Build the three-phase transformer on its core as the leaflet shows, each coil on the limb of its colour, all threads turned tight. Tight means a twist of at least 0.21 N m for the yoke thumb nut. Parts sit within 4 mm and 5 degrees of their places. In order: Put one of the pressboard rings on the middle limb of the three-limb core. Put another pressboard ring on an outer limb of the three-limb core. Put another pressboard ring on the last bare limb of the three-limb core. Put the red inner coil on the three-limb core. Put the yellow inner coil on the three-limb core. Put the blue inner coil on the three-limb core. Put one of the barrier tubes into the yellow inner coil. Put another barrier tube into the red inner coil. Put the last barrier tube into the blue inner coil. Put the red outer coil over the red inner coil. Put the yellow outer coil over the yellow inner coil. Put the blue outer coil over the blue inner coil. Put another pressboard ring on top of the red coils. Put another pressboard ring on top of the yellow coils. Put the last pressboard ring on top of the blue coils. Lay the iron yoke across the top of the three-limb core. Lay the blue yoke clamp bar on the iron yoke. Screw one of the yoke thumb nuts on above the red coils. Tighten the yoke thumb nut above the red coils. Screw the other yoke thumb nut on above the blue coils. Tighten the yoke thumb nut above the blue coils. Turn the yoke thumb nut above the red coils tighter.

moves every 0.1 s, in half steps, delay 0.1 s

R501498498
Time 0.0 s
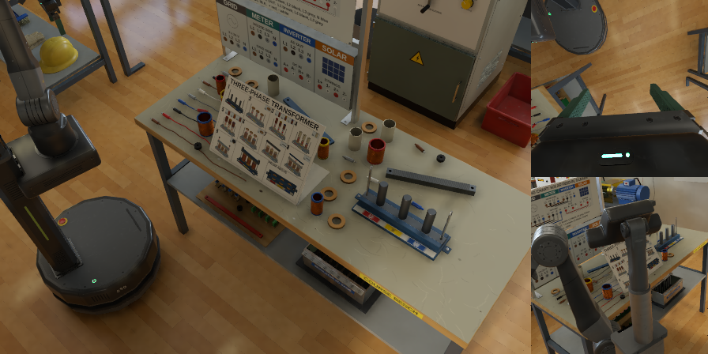C550 R275798701500600500444500583110e277700617

R501494498
R501480498e500482500
R501466496e500464500
R501460496e499456502
R501468498e499466502
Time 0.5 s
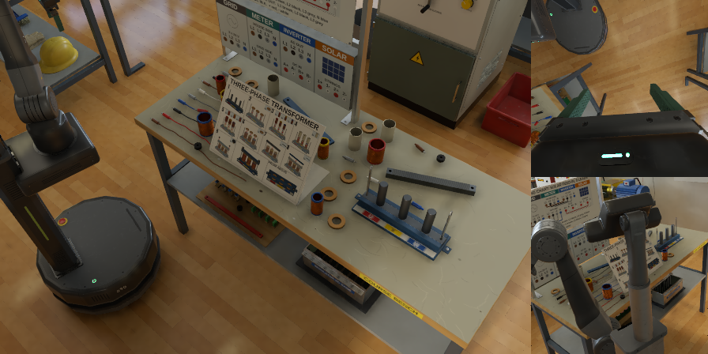C550 R275791701500600500444500583110e277694617

Re499482502
R501496498
hold
hold
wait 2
B500498500
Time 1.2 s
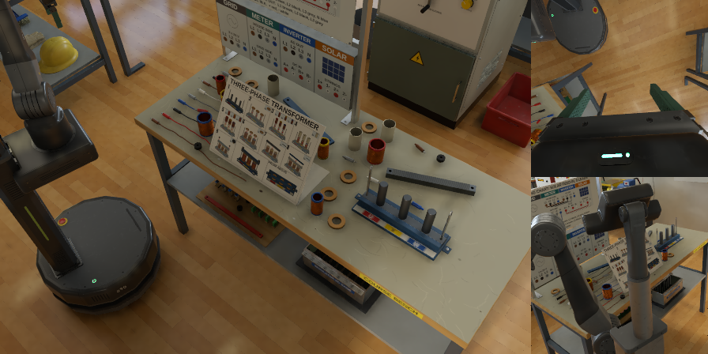C550 R275789701500600500444500583110e277692617

B501493501
R503498497 B503486502
B504480504
B505475505
B506469505
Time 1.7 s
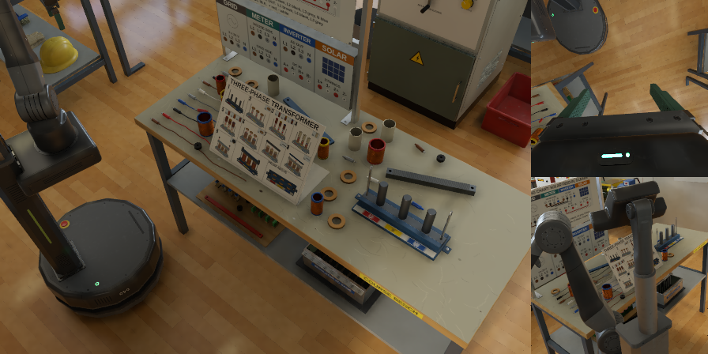C550 R280789695500600500443500582110e283692611

B508463506
B509458507
B510454508
B510449509
B511445510
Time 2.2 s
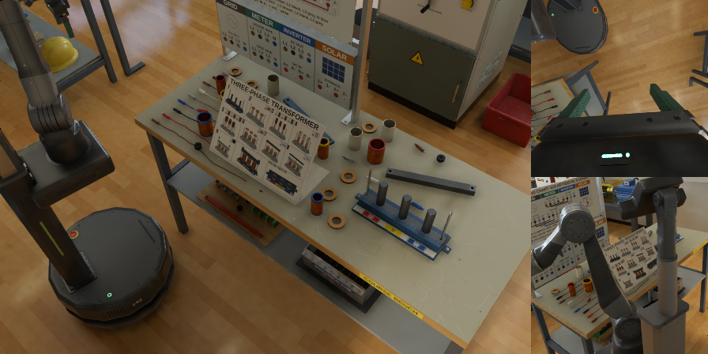C550 R294789679500600500441500580110e299692595

B512441510
B513437510
B513434511
B514432512
B515431512
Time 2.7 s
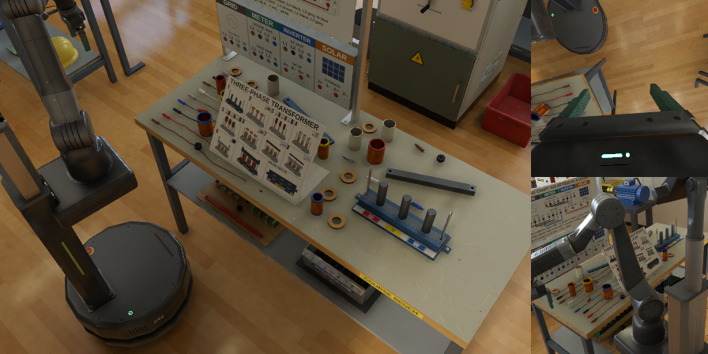C550 R318789653500600500437500578110e324692572

B515429512
B515428512
B515428512
B515428512
B514429512
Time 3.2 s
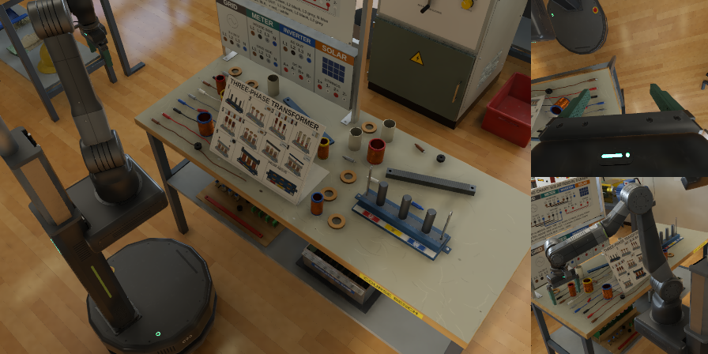C550 R341789631500600500434500575110e354692548

B514430512
B514431512
B514433512
B513436511
B513440510
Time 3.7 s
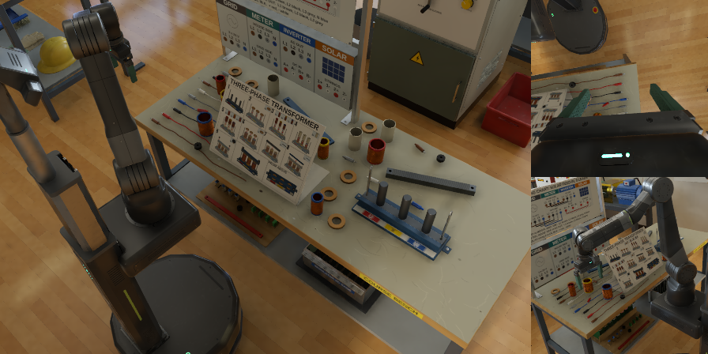C550 R366789608500600500431500572110e382692525

B512443510
B511447509
B510452508
B509457507
B508461507
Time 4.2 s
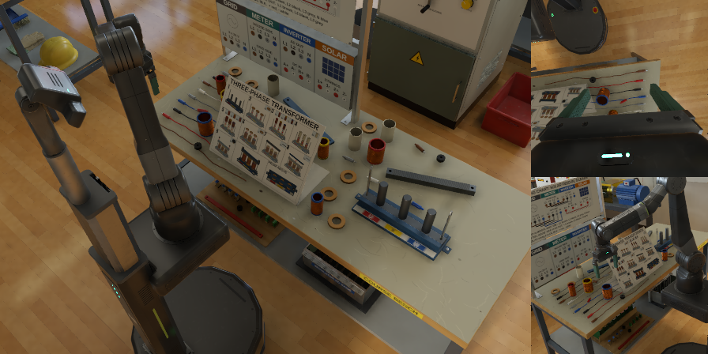C550 R386789592500600500428500570110e405692510

B506466506
B505472505
B504478504
B503484503
B502490501
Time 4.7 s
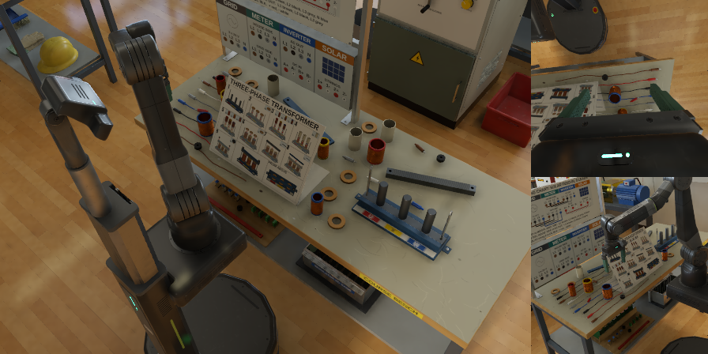C550 R396789583500600500427500568110e416692502

hold
hold
hold
hold
hold
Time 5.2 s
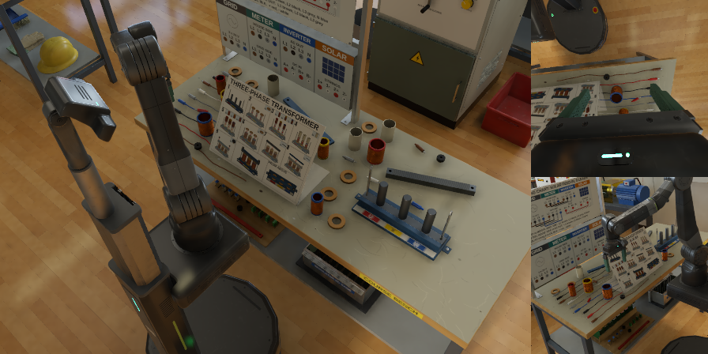C550 R397789583500600500427500568110e417692501

E502500
E514498
E533495
E544494
E537495
hold
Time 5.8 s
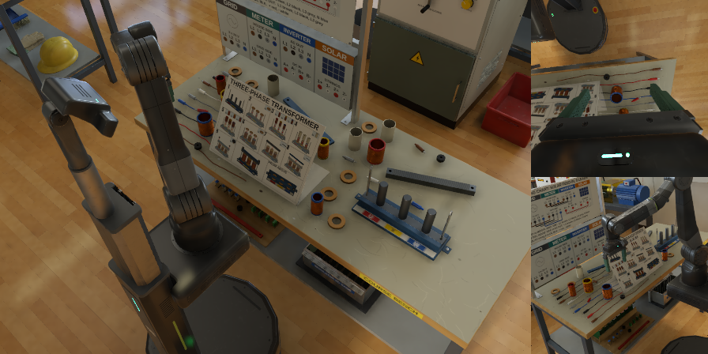C550 R397789583500600500427500568110e417692501

hold
hold
hold
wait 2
R520500486499508501470
R539502472497518503500
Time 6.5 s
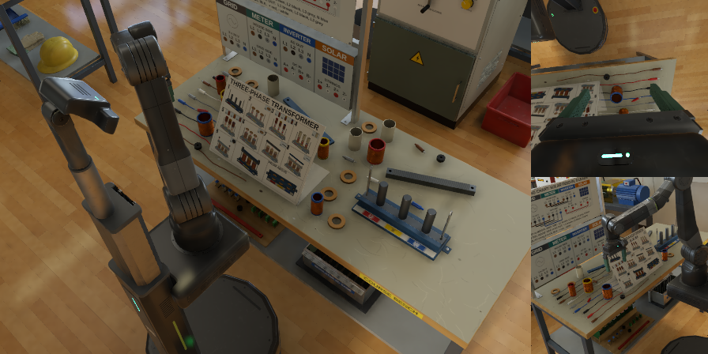C550 R397790583500600500427500569110e418691501

R559506460497526506500
R572514450496532507500
R579516446494534509500
R579518446494534509500
R579518446494536506500
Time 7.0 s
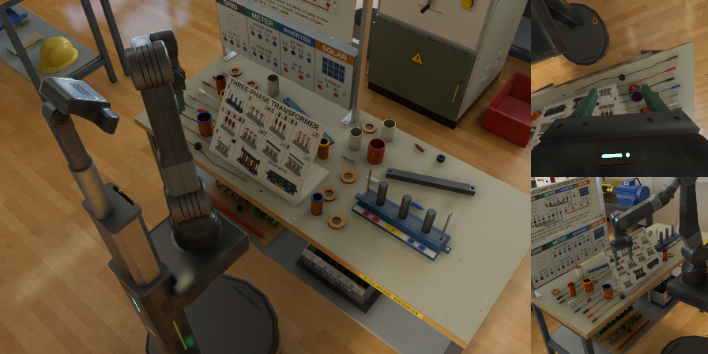C550 R414793571493600497449499586080e425689491

R579518446494536506500
R579518446497536508500
R579520446497536508500
R579520446497534508500
R579520449499534507500
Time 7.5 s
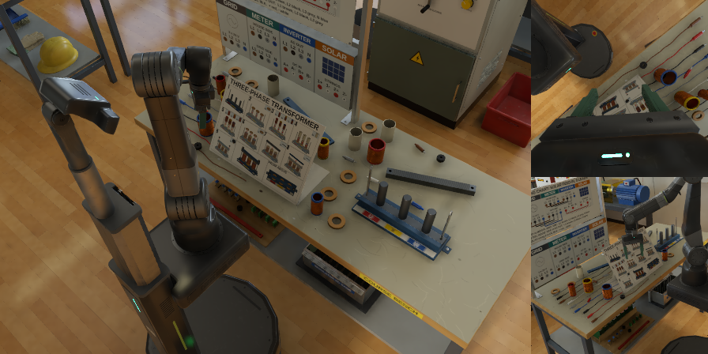C550 R435798556484599497480500598080e429688482

R579518449499536507500
R579518449499536507500
R579520449500536508500
R580520450500534508500
R579520452500534508500
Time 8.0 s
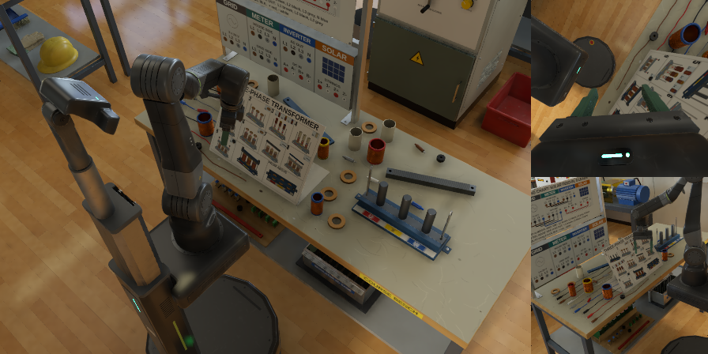C550 R457803542475597504514499599080e431688480

R579520452501536507500
R580520450501536507500
R580518450501534507500
R582520452501534507500
R582520452503536506500
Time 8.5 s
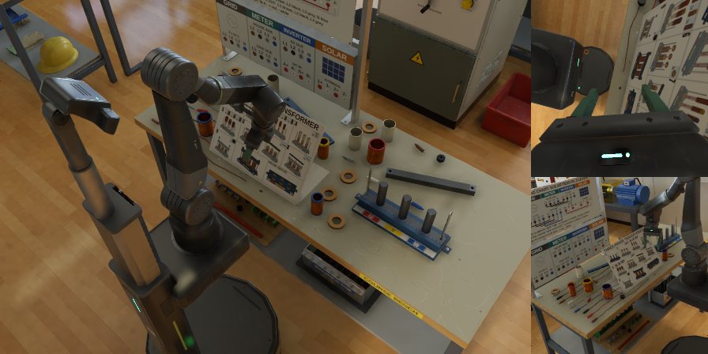C550 R478809529470594516546500589080e440689485

R582520452504536507500
R582518452504536507500
R582518452506534506500
R582520452506534506500
R582520452506536506500
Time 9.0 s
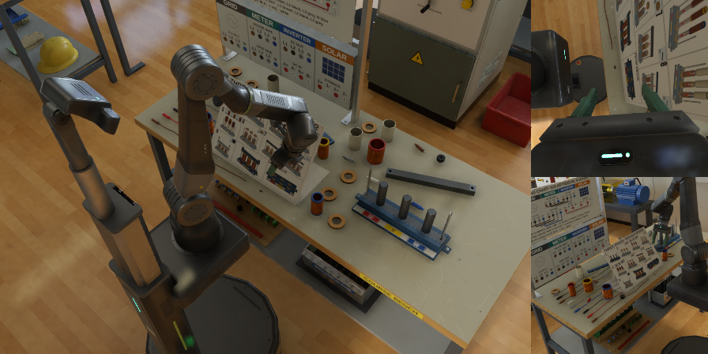C550 R500814516471591530573500569080e457692486

R582520452506536503500
R582520452506536503500
R582522452507536504500
R583530453508536503500
R580540453507534501500
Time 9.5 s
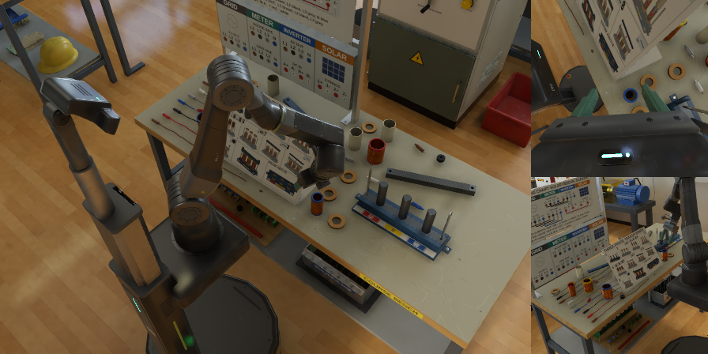C550 R523820502480587545591501540080e476699481

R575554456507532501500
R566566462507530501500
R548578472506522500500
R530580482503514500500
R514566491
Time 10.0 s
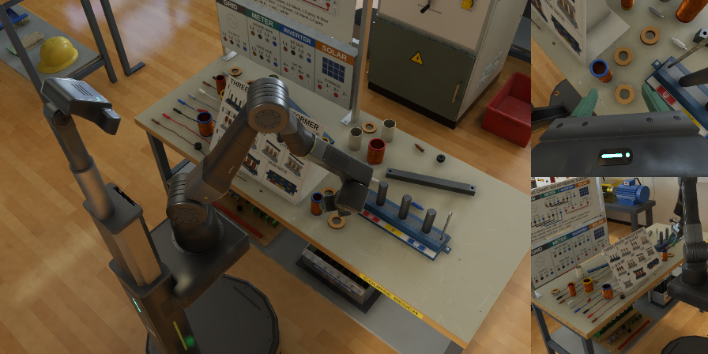C550 R540837492491584554599501516080e497712474

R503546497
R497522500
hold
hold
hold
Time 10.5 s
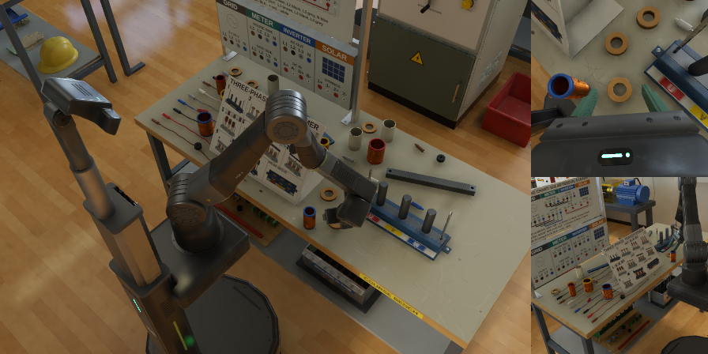C550 R542846491492584554599501514080e501715473

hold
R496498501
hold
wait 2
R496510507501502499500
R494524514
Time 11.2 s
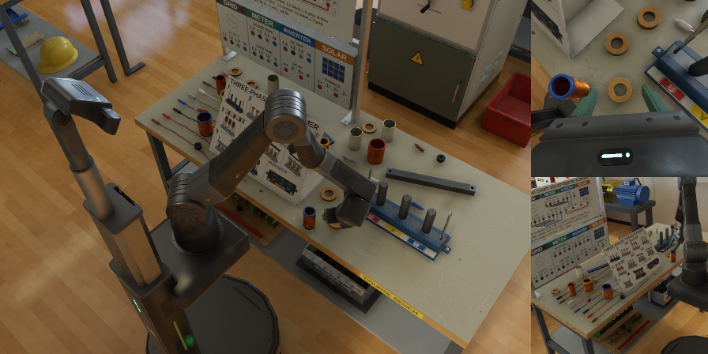C550 R542846491492584554599500514080e502716473

R496534516499500499500
R496536513
R496532507
R497524503
hold
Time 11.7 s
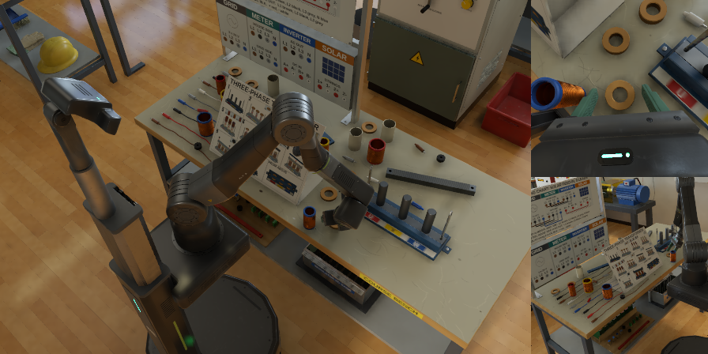C550 R541855494492584554599500514080e507721475

R497502500
R497498500501500499465
hold
R497498500500500500500
hold
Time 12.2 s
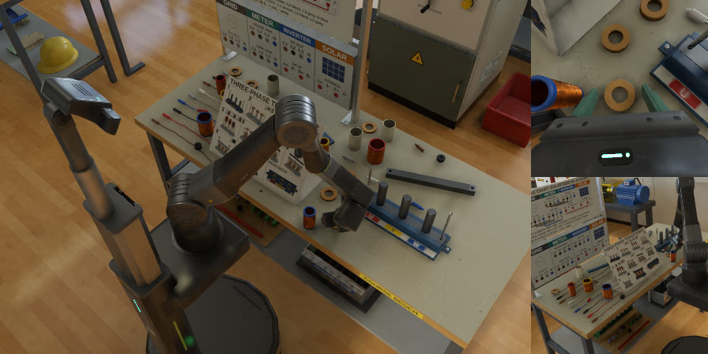C550 R541856495493583555599499514080e507721475

hold
hold
hold
hold
R497474500
R497444500
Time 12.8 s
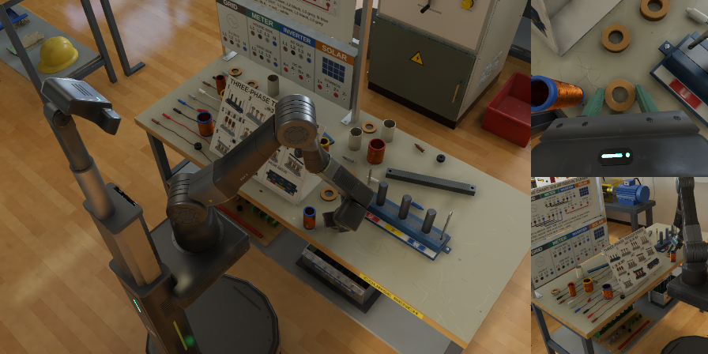C550 R541855495493584554599500514057e506720475

R497414500500500500500
R500398500
R511390500500502500500
R527394498500508500500
R552410498501516501500
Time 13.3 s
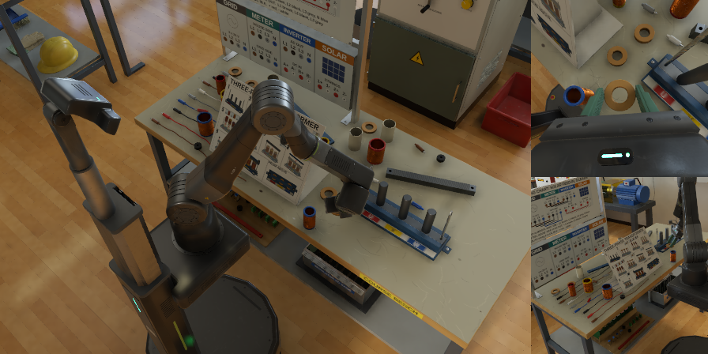C550 R543831494494584554599499512057e489706475

R579428497501522501500
R599452497500528500500
R610472497500532500500
R613486497500532500500
R615494495500532497500
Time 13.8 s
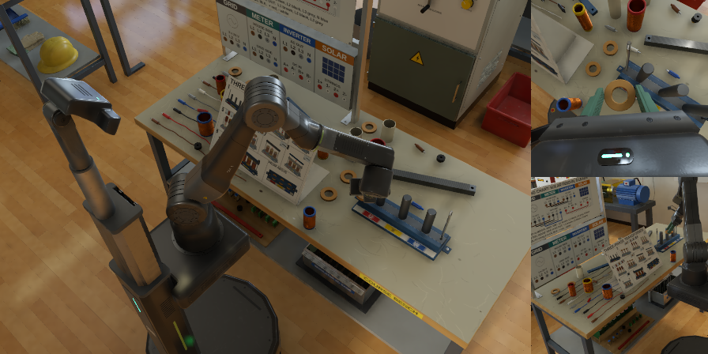C550 R567816493505584555599501488057e493709475

R612502495500532497500
R602506494500530497500
R575512495500524497500
R547516498500516497500
R520512500
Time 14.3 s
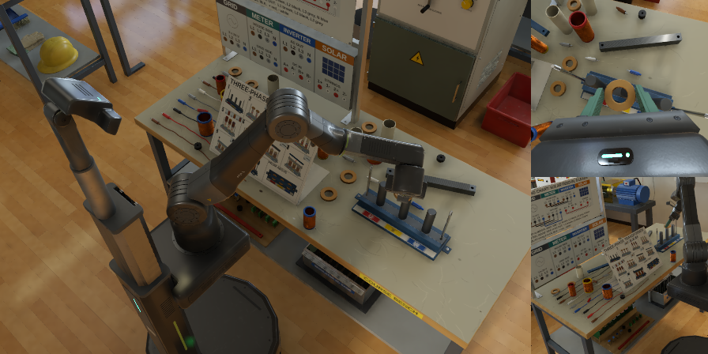C550 R593818492520584551593500464057e504718475

R503504500500502500500
R497498500
hold
R497500500
R496510501
R496520501
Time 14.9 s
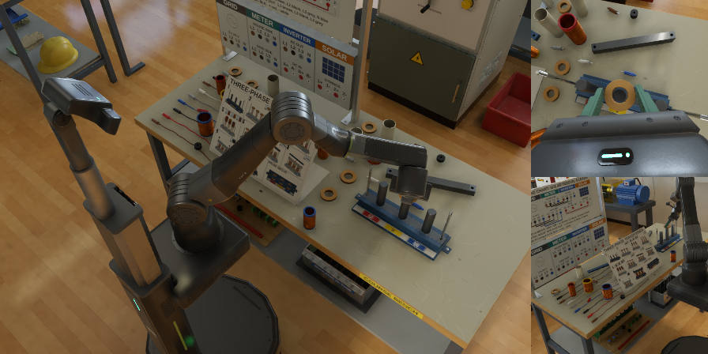C550 R595819492520584551593500462057e505719475

R496528501
R497534500
R497548500
R497560500
R497566500
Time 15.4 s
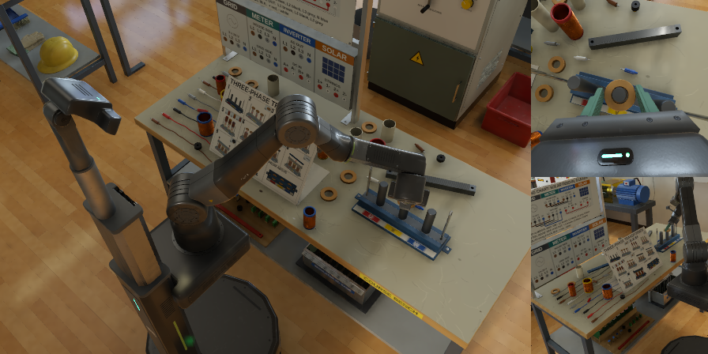C550 R595830492520584551593501463057e510724475

R496564499
R497552500
R497540500
R497528500
R497520500
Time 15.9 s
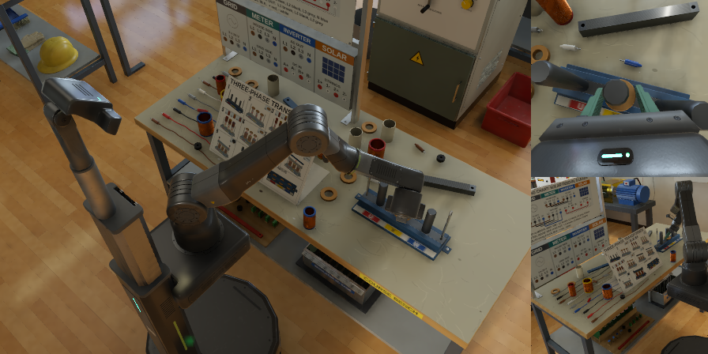C550 R595845492520584551593500462057e516731475

R497508500
hold
hold
R497498500500500500510
R497498500500500500507
hold
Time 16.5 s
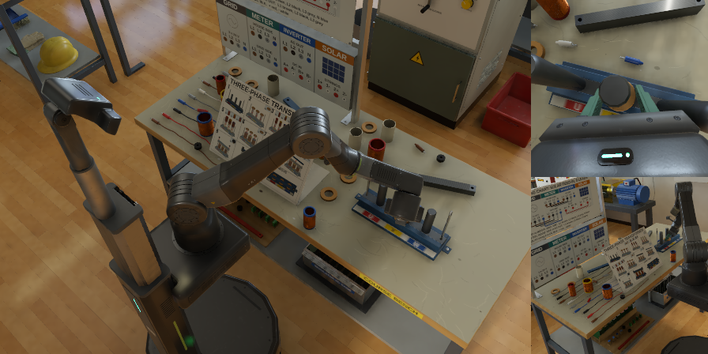C550 R595847492520584551593500462059e516732475

hold
R496488499
R496470496
R486464483499506499516
R470474462497514500500
